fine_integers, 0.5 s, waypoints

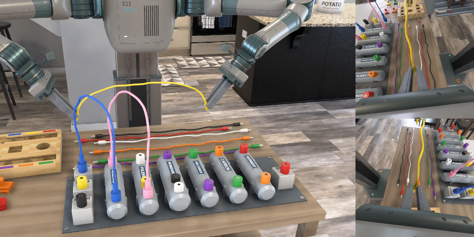R 480 -279 146, 4 61 -79, 100 -7 -1, 13. L 476 200 148, 3 -61 -79, -100 -5 0, 13. Base. Camera 1650 -176 692, -88 19 -44, 21 98 2
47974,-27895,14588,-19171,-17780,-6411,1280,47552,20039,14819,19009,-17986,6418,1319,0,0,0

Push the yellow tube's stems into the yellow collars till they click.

65992,-30078,18750,-19333,-14762,-9382,22,65473,7250,18253,18628,-15411,9022,39,5,-9,-4
